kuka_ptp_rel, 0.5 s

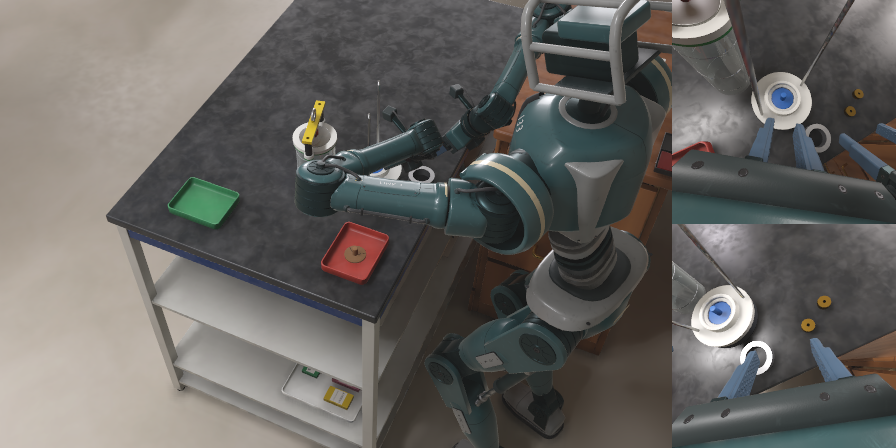R joints 83 31 -107 134 -144 87 105, 385 -72 84, 58 5 -81, 9 -100 0, 71. L joints 95 39 -109 134 -135 71 87, 412 77 124, 56 -19 -81, -33 -94 0, 27. Torso joints 397. Base. Camera -422 1081 1415, 47 -46 -76, -72 -69 -3

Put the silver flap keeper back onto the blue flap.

R: PTP_REL {A1 -2.74, A2 -11.50, A3 0.43, A4 -3.09, A5 -0.13, A6 5.32, A7 4.19}
L: PTP_REL {A1 10.62, A2 25.12, A3 -14.11, A4 -6.11, A5 15.62, A6 -35.69, A7 -50.99}
L: GRIP(67.4)
SET_torso({t1 -2.4})
